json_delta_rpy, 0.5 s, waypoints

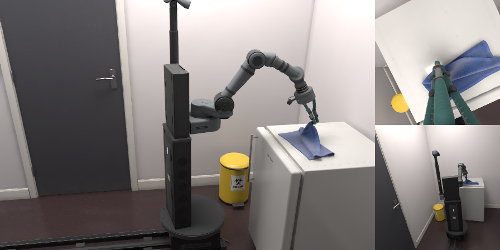R 627 -294 956, 42 -17 -89, 8 -97 23, 7. Base. Camera -541 -1755 1678, 26 88 -39, 96 -28 -1

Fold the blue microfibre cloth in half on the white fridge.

{"arm": {"position": {"x": -96.3, "y": 46.1, "z": -16.1}, "rotation": {"roll": -0.5, "pitch": 0.0, "yaw": -17.2}, "grip": 0.04}, "base": {"forward": -0.3, "left": 0.1, "turn_left": 0.0}}
